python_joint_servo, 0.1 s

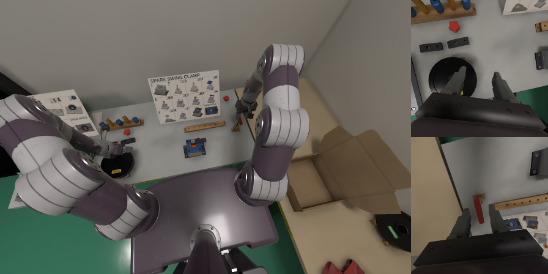R joints 18 34 29 89 1 28 -18, 446 -311 193, 0 1 -100, 2 100 1, 42. L joints 35 24 45 101 99 19 27, 395 334 172, 36 -14 -92, -35 -94 0, 60. Torso joints 908. Base. Camera 5 -14 904, 45 -9 -89, -20 -98 0
right.servo_j([0.314, 0.601, 0.508, 1.551, 0.021, 0.482, -0.314])
right.gripper.move(0.042)
left.servo_j([0.610, 0.425, 0.785, 1.755, 1.723, 0.332, 0.479])
left.gripper.move(0.060)
torso.move(0.908)
base.move(0.000, 0.000, 0.000)

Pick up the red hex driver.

right.servo_j([0.323, 0.627, 0.513, 1.533, 0.005, 0.462, -0.331])
